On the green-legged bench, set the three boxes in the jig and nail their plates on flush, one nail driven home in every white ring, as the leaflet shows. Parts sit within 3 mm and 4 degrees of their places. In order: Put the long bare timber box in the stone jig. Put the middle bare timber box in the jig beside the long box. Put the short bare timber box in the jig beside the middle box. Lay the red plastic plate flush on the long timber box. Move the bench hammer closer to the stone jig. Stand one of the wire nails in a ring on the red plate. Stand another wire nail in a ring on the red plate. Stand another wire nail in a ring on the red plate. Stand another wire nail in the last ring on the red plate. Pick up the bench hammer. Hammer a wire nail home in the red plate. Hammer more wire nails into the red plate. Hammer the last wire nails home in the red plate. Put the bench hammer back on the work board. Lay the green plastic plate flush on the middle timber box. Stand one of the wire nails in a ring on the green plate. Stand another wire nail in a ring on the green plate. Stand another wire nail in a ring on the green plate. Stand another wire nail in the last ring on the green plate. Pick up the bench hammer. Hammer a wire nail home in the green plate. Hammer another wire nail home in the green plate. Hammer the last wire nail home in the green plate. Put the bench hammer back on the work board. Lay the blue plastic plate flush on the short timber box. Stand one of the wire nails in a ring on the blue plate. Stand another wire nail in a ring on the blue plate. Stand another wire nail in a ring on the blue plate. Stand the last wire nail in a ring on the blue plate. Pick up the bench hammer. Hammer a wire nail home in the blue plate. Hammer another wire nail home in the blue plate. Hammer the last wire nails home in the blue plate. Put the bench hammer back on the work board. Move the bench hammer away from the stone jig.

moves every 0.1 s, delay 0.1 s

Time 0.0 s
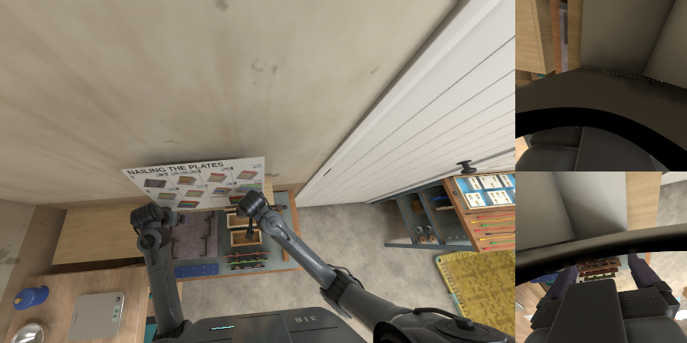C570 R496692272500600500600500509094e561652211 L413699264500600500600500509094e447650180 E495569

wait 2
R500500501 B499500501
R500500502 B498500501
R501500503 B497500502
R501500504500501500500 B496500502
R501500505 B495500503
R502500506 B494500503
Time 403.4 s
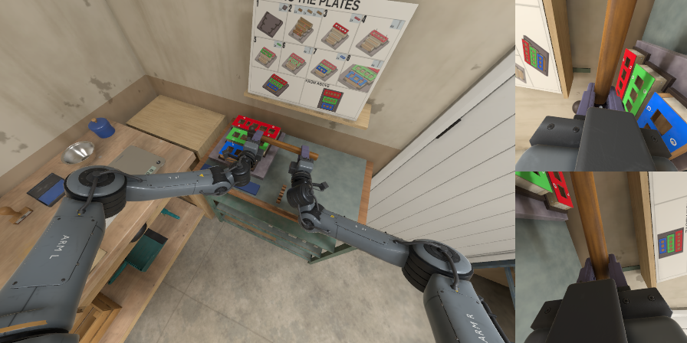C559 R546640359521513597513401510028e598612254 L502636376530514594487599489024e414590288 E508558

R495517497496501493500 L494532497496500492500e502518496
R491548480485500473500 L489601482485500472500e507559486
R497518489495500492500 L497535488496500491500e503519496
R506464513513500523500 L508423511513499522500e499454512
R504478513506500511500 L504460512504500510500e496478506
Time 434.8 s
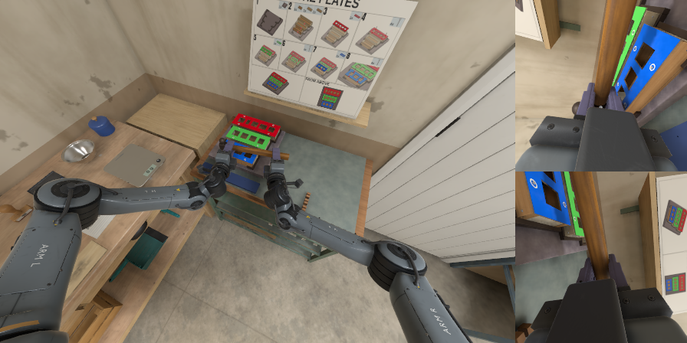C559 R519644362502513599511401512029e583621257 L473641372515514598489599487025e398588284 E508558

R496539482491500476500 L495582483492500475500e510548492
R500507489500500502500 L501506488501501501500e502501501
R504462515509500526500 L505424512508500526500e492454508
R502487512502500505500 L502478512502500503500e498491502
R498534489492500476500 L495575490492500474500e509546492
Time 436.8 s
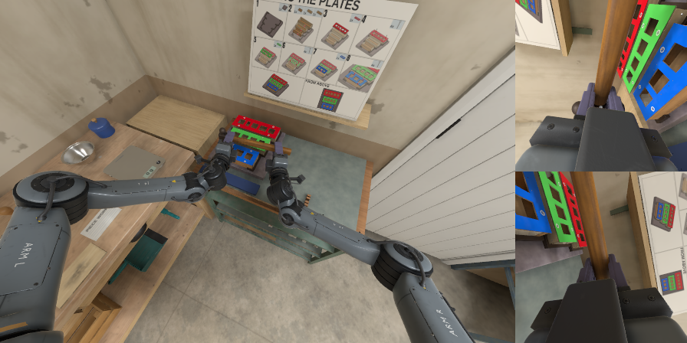C559 R520638365501509600519402509028e584621255 L474631374514513598482598490024e397583283 E508558

R495547480489501472500 L492597481490500471500e512554492
R499516489497500492500 L499532489498501491500e505518498
R503465514509500524500 L505427512509500523500e494460508
R501481512504500511500 L502463512502499509500e496480505
R496528491492500480500 L495565491492500478500e507539493
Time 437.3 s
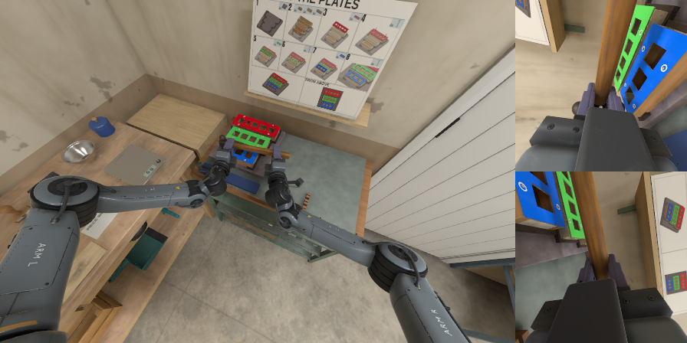C559 R519640364502510600518402509029e583622255 L474633374514512598484598491024e398586283 E508558

R498524485495500487500 L498551484495500486500e506528496
R504475505507500519500 L505443503507500519500e495468506
R503473514506500515500 L504449513505500514500e494471504
R497518499495500485500 L497545499495500483500e505529494
R497530485493500483500 L496563485e507537494
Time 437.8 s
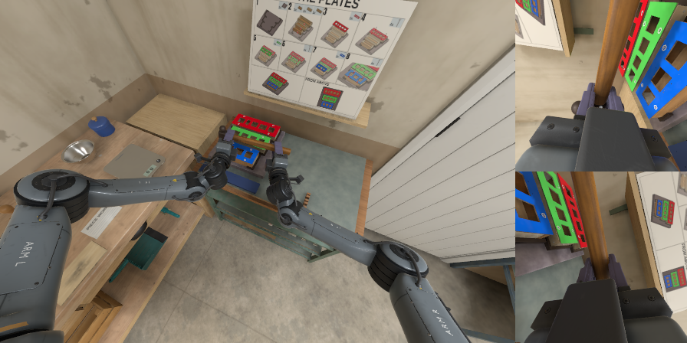C558 R519643364502512599511401512029e583622254 L473639374515513598491599488024e399593281 E508558

R502486498504500513500 L504465496504500512500e497477505
R504469514507500519500 L505439512505500519500
R499507505498501492500 L499523504497500490500
R498531486492500479500 L495571487493500478500e509543493
R503500489499500500500 L501503488500500498500e501499501
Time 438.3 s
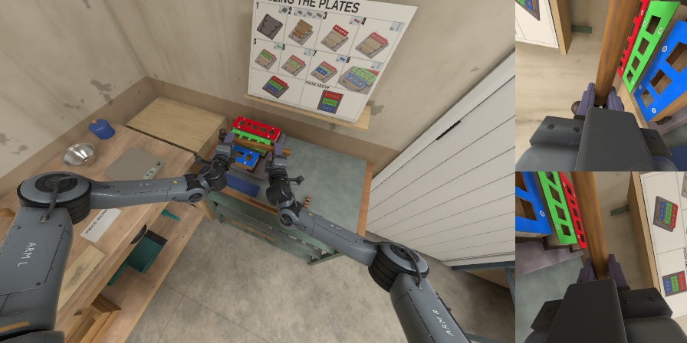C558 R519644363503514599506401514028e583622253 L473643374515515598495599486024e399591280 E508558

R507469509505500515500 L504448506504500515500e492466505
R506472516505501511500 L504454515504500509500
R502490508
L498501497
R501502496 L499501496500500500500
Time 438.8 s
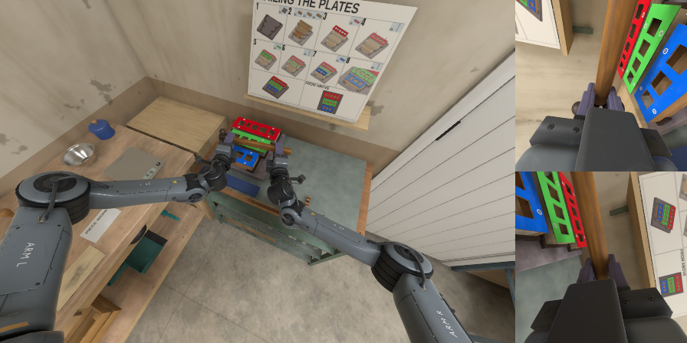C559 R520640364502512599511401512028e585621254 L474636374515514598489599488024e398587282 E508558

hold
L499497504
hold
hold
hold
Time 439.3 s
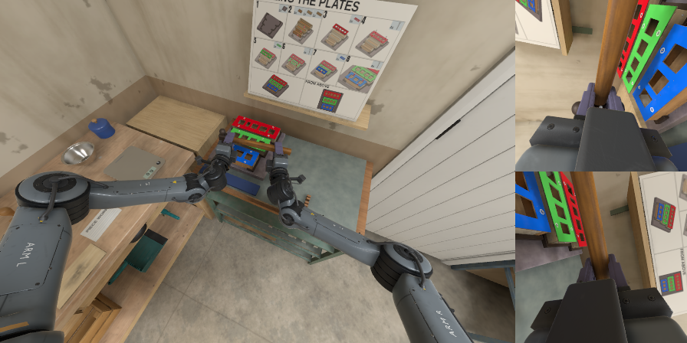C559 R520640363502512599511401512028e585621255 L474636373515514598489599488024e398587283 E508558

hold
B503499500
B513496500
B527492500
B541488500
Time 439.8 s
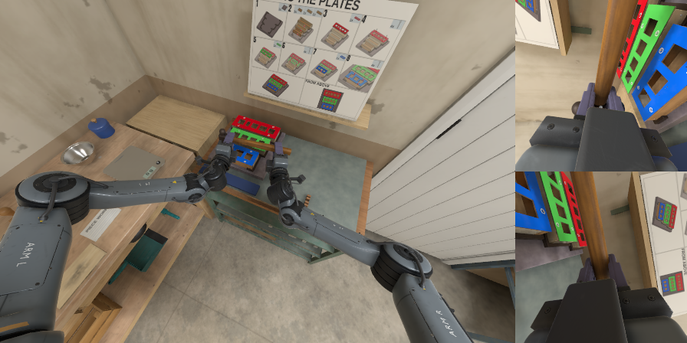C559 R520641363502513599512401512028e586621257 L473637373515514598489599487024e399586285 E508558

B549485500
B552484500
B550485500
B543487500
B531490500
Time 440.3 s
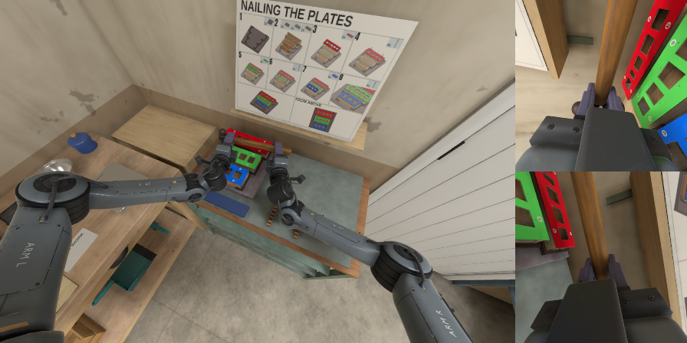C559 R520640363502512599511401512028e586621256 L474636373515514598489599488024e399587284 E508558

B516495500
hold
hold
hold
hold
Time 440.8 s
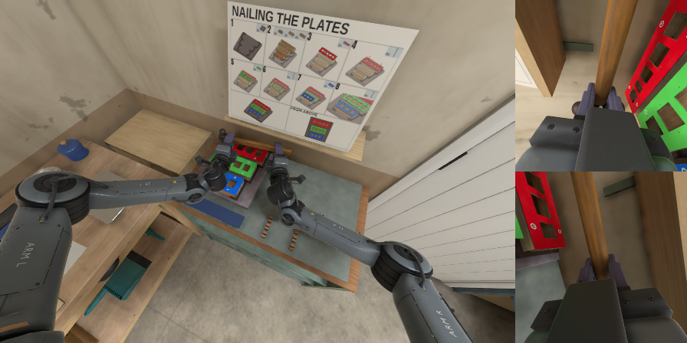C559 R520640363502513599511401512028e585621255 L473636373515514598489599488024e398586283 E508558

hold
hold
hold
R500500500500500500522 L500499500
hold
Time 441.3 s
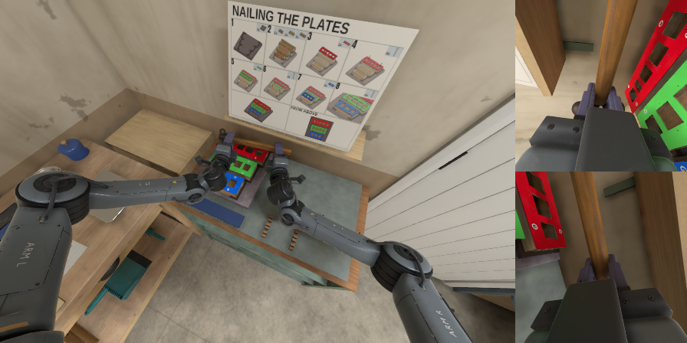C559 R520640363502512599511401512028e585621255 L474636373515514598489599488024e398587283 E508558

hold
hold
hold
hold
R499500499
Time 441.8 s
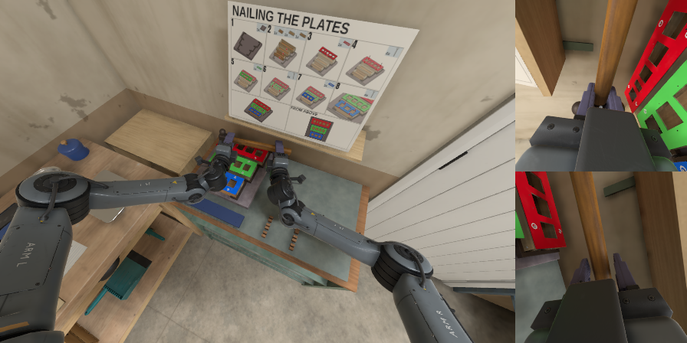C559 R520640363502512599511401512051e585621254 L474636373515514598489599488024e398587283 E508558

R499499494
R500498485
R500496472
R502494462500498500500
R507492461499493498500
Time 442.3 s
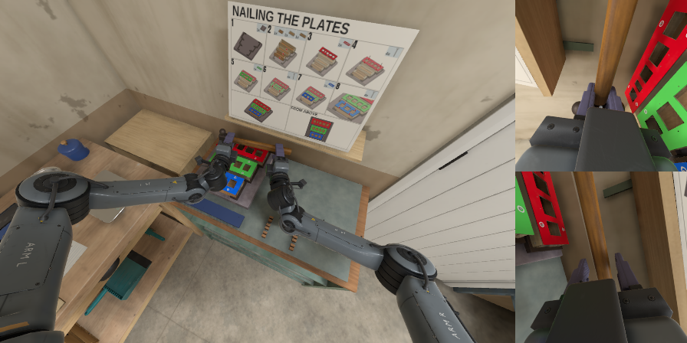C559 R520639354501513599511401512050e590622251 L474636373515514598489599488024e398587283 E508558

R514490466498488497500e548485480 L499499499500501500500
R518489472498485497500e554477476 L497497494497503500500
R519489476498483496500e553472473 L492496487494505500500
R517490476498483496500e550469471 L485495479491508500500
R517490475498483497500 L482495472487511500500
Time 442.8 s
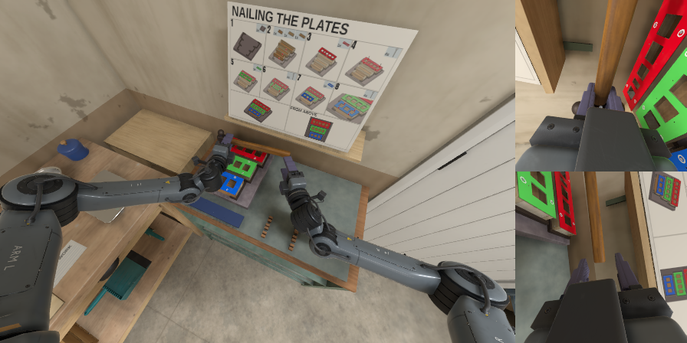C559 R527634338480516597503402517050e612613241 L472635370519519596489598483024e392584280 E508558

R517490475497483497500 L484495469485511501500
R519489476497483496500 L489498470485510502500
R519490477497483496500 L498502474484507504500e487482488
R517492478497484497500 L506505477483504506500e500481501
R513494484498488498500 L511507480483502507500
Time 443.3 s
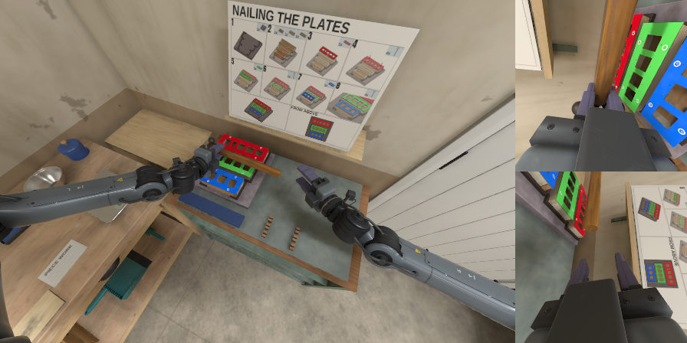C559 R538628323451524584489403521050e635593221 L466635353535547581479588457024e375573268 E508558

R509496490499493498500 L515510483483500508500
R503498495499496499500 L517511485483499509500
L519511485484499510500
L519510484484498510500
L519510484484498509500e542487525
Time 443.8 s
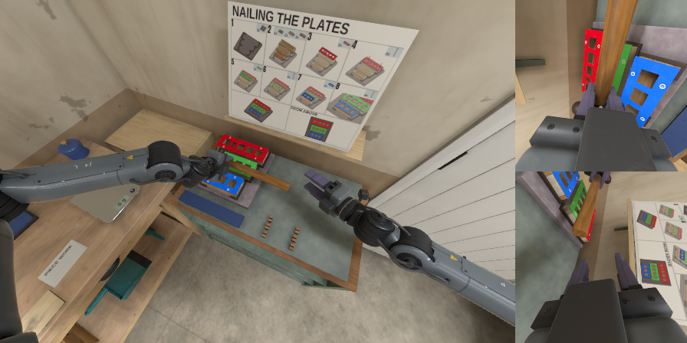C559 R541627319443526578485403521050e637589217 L474641344526573563468569434024e386568277 E508558

L519510484483499509500e543489522
L518510484483499510500e544491519
L519509484484499510500e544493516
L519509483484498509500e546496514
L519509483484498509500e547495511
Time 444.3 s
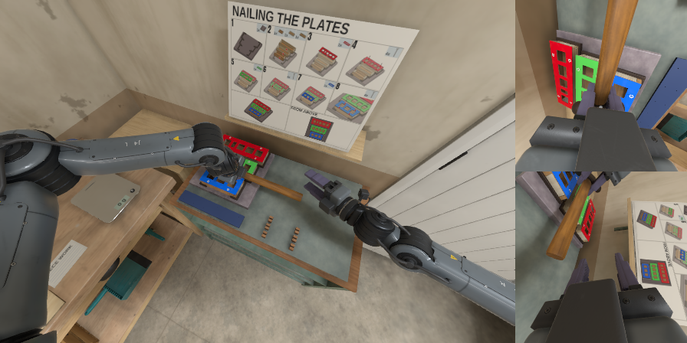C559 R541627319443526578485403521050e637589217 L485648334509593535461535415024e414562290 E508558

L519509483484499509500e550491508
L519508483484499509500e553486504
L518508483484499509500e555485500
L518511484484499509500e557492497
L517515485485499509500e558500494
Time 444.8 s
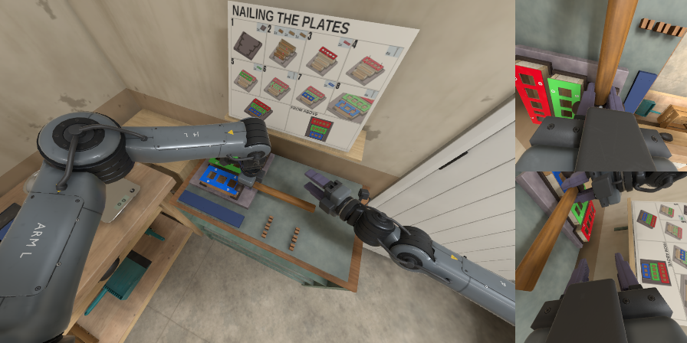C559 R541627319443526578485403521050e637589217 L496653324492600504460500408024e444557292 E508558

R501500500 L512524489490500506500e542512495
L507530495495500503500e523521498
L501525498e512517499
L499515500
L500506501
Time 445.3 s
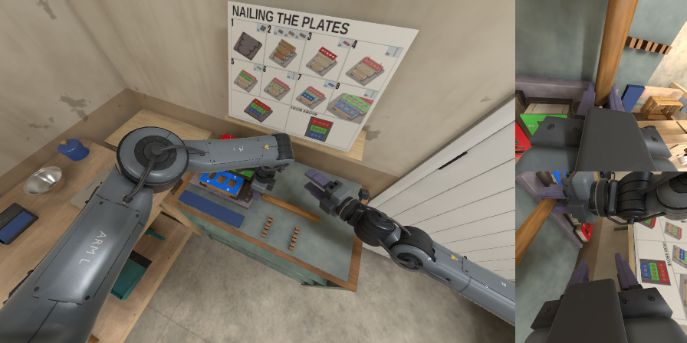C559 R541627319443526578485403521050e637589217 L500666320484598490461484409024e457564290 E508558

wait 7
R500500500
hold
hold
L500503501500500501500
L500507501501500502500
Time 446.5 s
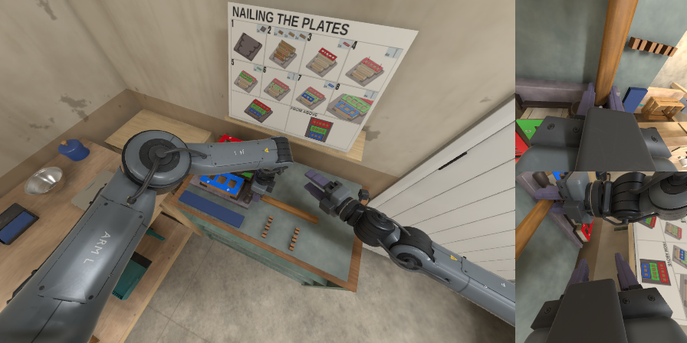C559 R541627319443526578485403521050e637589217 L500668320484598490461485409024e457566290 E508558

L501509500501500502500
L501508500
L500507501500500501500
L500504501
L500502500
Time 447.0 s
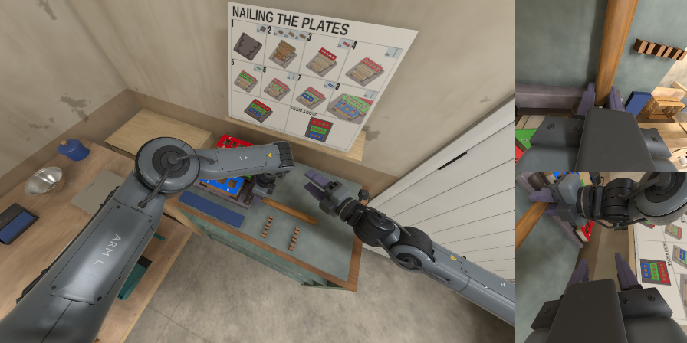C559 R541627318443526578485403521050e637589217 L500673321481598491462484409024e460569290 E508558

hold
hold
hold
L500501501500500500520
hold
hold
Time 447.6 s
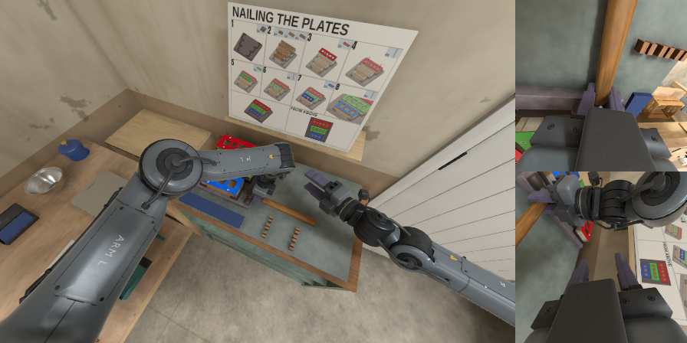C559 R541627319443526578485403521050e637589217 L500674321481598491462484409025e461570289 E508558

hold
hold
hold
L501495500
L503487501
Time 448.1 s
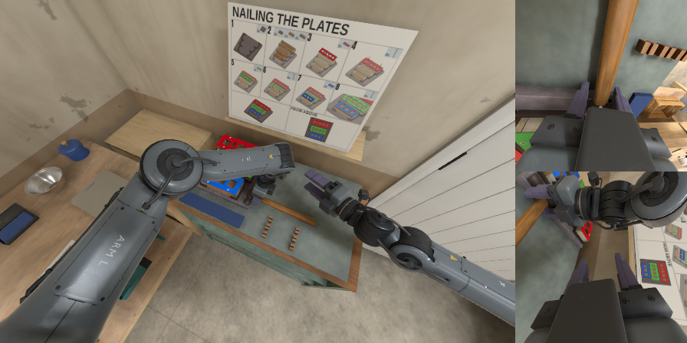C559 R541627319443526578485403521050e637589217 L500674321481598491462484409044e461570289 E508558

L504476503501499499500
L504464504501498498500
L499462505502494496500
R500500500 L492472506504488493500
L485483506505485492500
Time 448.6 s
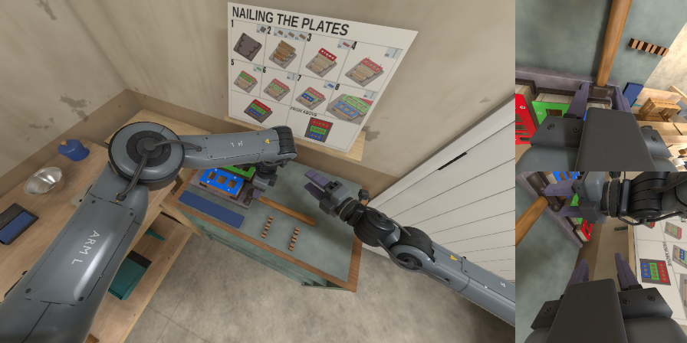C559 R541627319443526578485403521050e637589217 L501658323486599493468489406044e456561290 E508558

L483488506505485491500
R498501500498501500495 L484490506505485490500
R495503501495503501500 L484491506505484490500
R490506502491504501500 L483491506505484491500e457496496
R487509503487506501500 L482491506505485491500
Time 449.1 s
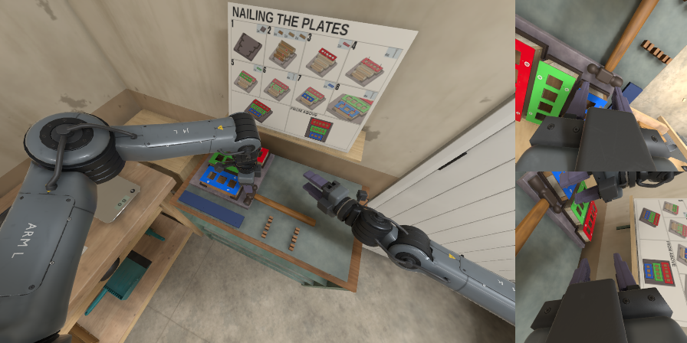C559 R539628319445530578487405527045e636589218 L492652326505600502497502400044e430558292 E508558

R486510503485508502500 L483491507505485491500
R485510502484508502500 L483490507505485491500
R484511501484508501500 L482491507505485491500
R484510502484508501500 L483490507505485490500
R485510502484508501500e482493533 L482490507505485491500
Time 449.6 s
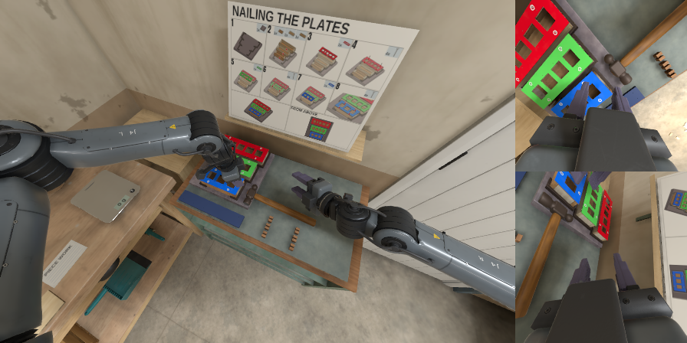C559 R531634320455551574495416555045e631590230 L482646330519597516527510404044e408558287 E508558

R485510501484508501500e481492533 L482490507506485491500
R484510501484508502500e476494533 L483490507506485490500
R484510501484508502500 L482490506505485491500
R484510501484508501500 L482490507505485491500
R484510501483508501500 L482490507505485490500
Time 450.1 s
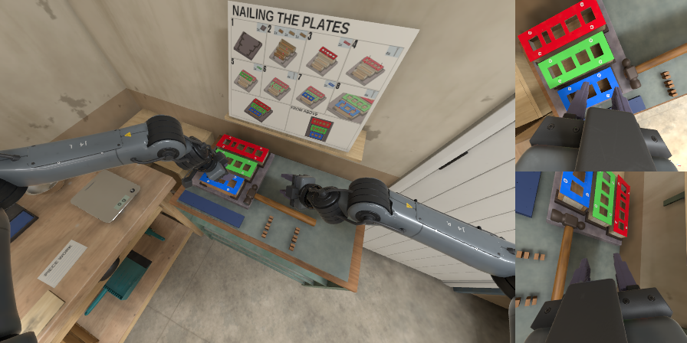C559 R522639321464570562508436577045e620587248 L472640334529590533555512418044e390561279 E508558

R484510500483508502500 L481490507505484491500
R484510500484508502500 L481489507506484491500
R484510500484508501500 L482489507506485491500e479502481
R484509500484508501500 L480490507505485491500
R483509500484508502500 L481490507505485491500
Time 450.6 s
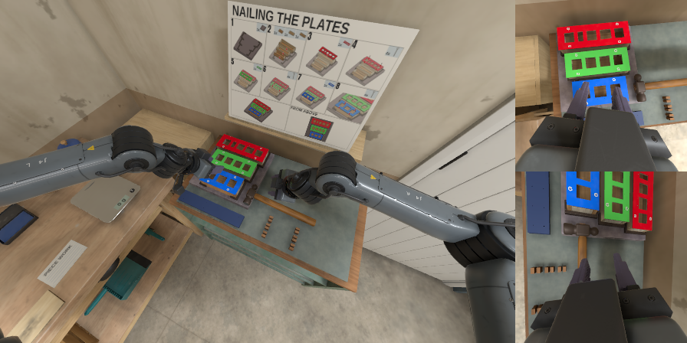C559 R513645321469585542522463590045e604585261 L462634337531580551579508439044e376564268 E508558

R483509500484508502500 L483491506505486491500
R484510499484508501500e471495515 L485492505505489493500
R483512499484508501500e472489514 L488494504503492495500
R485517500486507501500e476495510 L493496503502495497500
R489524500490505501500e480507506
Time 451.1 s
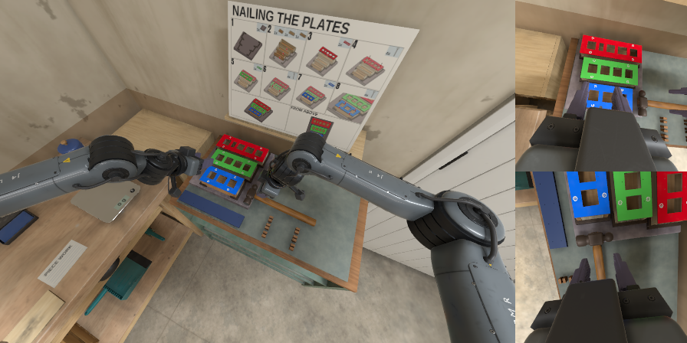C559 R503652320472594517538495592045e586582271 L453630341529571564591500459044e368566260 E508558

R494525499494503501500e488511502
R498519500
R500511500
hold
hold
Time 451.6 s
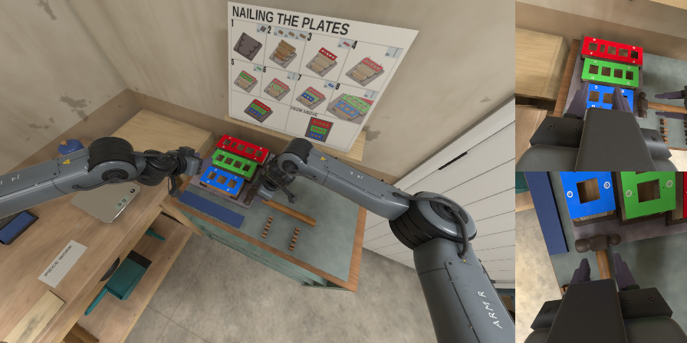C559 R502661320471595513541500591045e582587271 L453630341529571564591500459044e368566260 E508558

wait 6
L500501499
hold
hold
hold
R500507501
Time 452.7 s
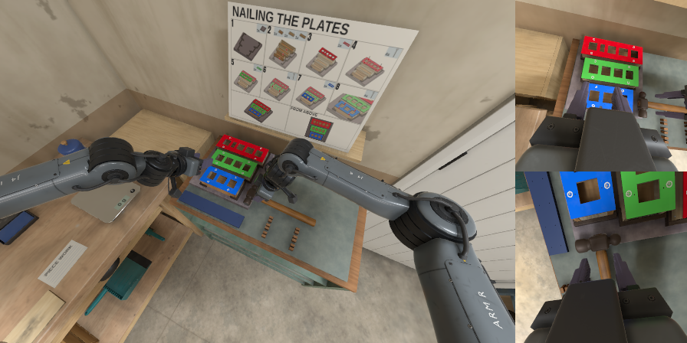C559 R502661320471595513541500591045e582587271 L453630340529571564591500459044e368567260 E508558

R500515501
R500520500
R499521500499500500500
R499518501
R498512501
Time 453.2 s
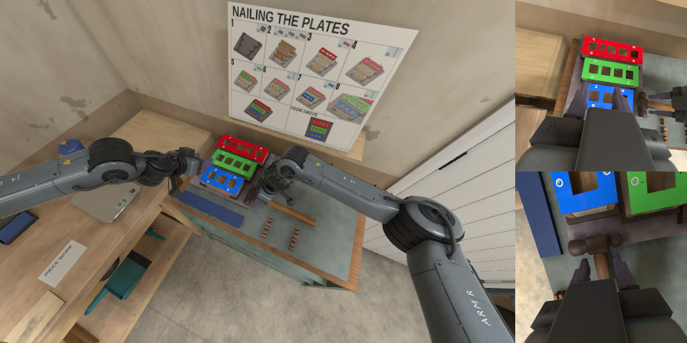C559 R502670321471595512541501591045e581591271 L453630340529571564591500459044e368567260 E508558

R498506501
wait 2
R500499500500500500460
R500500500500500500460
R500500500500500500460
hold
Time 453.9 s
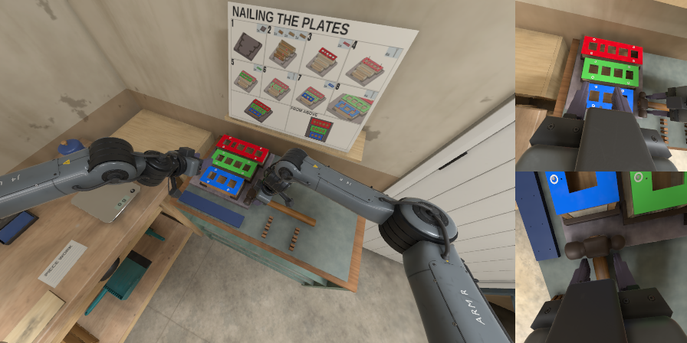C559 R501672321471595512541501591045e580593271 L453630340529571564591500459044e368567260 E508558

hold
R500500500500500500468
hold
hold
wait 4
R502492500
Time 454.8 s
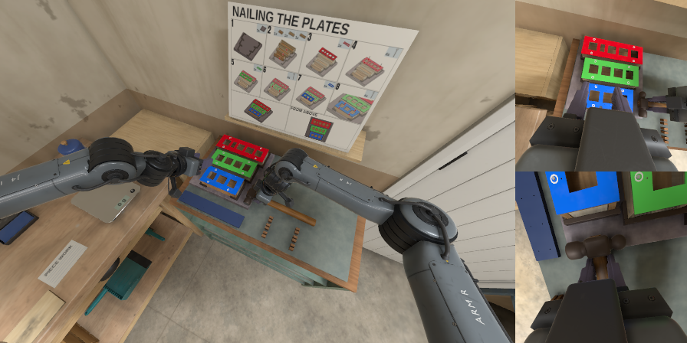C559 R501672321471595512541501591025e580593271 L453630340529571564591500459044e368567260 E508558

R505482501
R507467503
R511455504500501500500 L500499501
R516452503500503500500e517473499
R521458501500506500500e521468497
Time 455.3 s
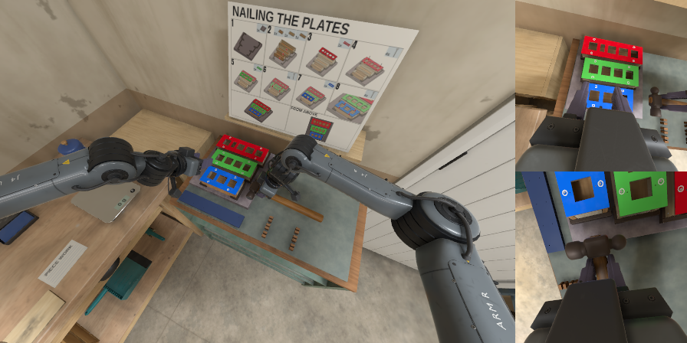C559 R506654322472595513543500590025e585583271 L453630340529571564591501459044e368566259 E508558

R527472499499512500500e523477494
R530487497499516500500e524486491
R531496496499517500500e524488490
R531498496499518500500e523492489
R531499495498518501500e523498488
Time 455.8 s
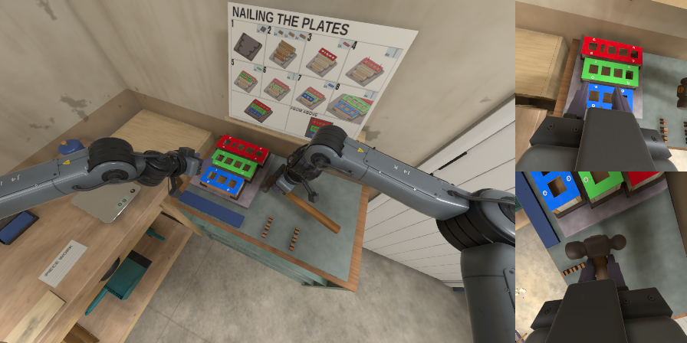C559 R522647320477596519567501574025e598575266 L453630340529571564591500459044e368567260 E508558

R531498495498517501500e522499487
R531499495499517500500e520492488
R531498496499517500500e518489489
R531500495498517500500e517496488
R531499495499518500500e518497486
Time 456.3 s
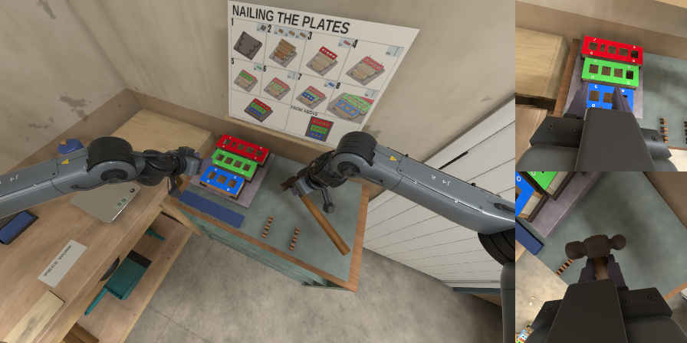C559 R540647317484596523588504547025e609572259 L453630340529571564591500459044e368566260 E508558

R531499495499518500500e517491486
R532498495499517500500
R531498495499517500500e514494487 Le500500500
R531500495498518500500e513496487
R531499495498518500500e513495487
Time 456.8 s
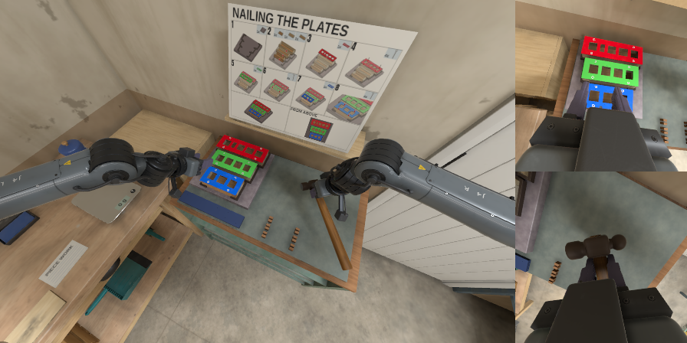C559 R557647315492597525599505514025e618569252 L453630340529571564591500459044e368567260 E508558

R531499494499518500500e513491486
R531497495499517500500e511490487
R531499495498517500500e510496488
R531499494499518500500e509499488
R531500495499518499500 Le500499500
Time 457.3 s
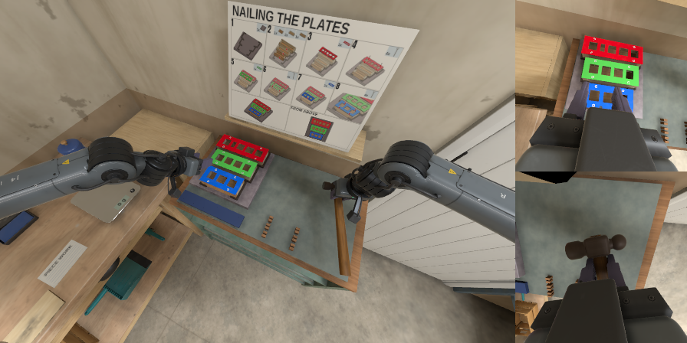C559 R574647311501597523598504479025e624566245 L453629340529571564591501459044e368567259 E508558

R533508499499516499500
R533516505500514500500
R527530511499508500500
R520537517500503500500
R512538515
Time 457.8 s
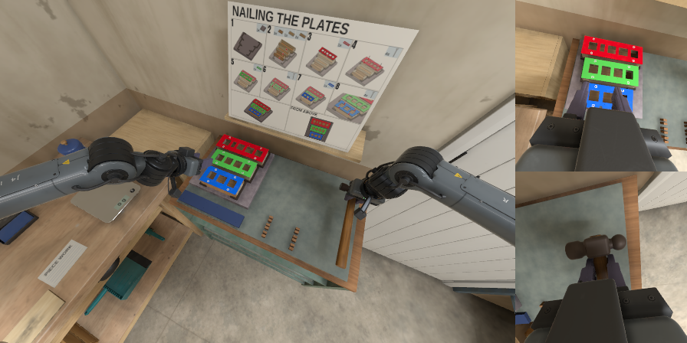C559 R590660315506598520591503459025e625572243 L453630340529571564591500459044e368567260 E508558

R505534508
R501524502
R500514500
R500505501
hold
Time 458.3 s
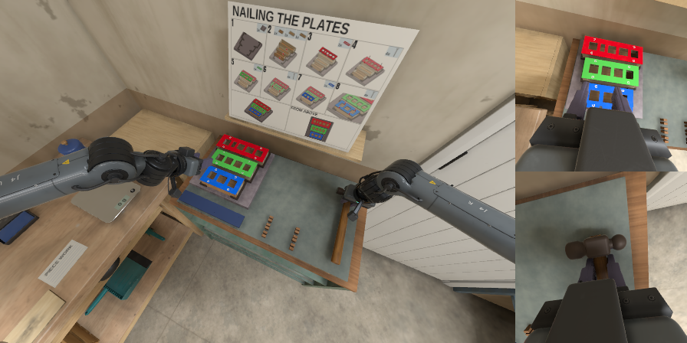C559 R592673317506598521591503459025e624578245 L453630340529571564591500459044e368567260 E508558

hold
hold
hold
R500502502
R500507503
R500508502
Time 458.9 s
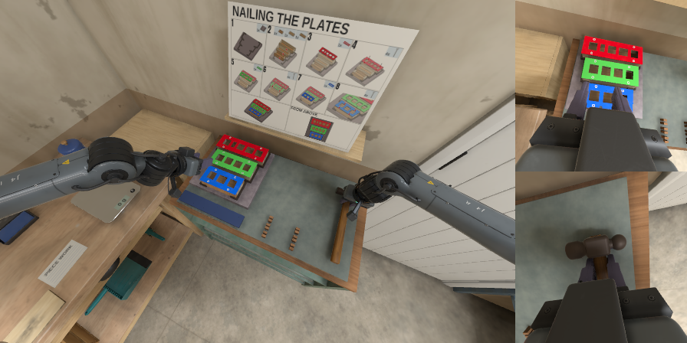C559 R591675318506598521591503459025e623579245 L453630340529571564591500459044e368567260 E508558

R500507502501501500500
R500506502
R500504500
R500501500
hold
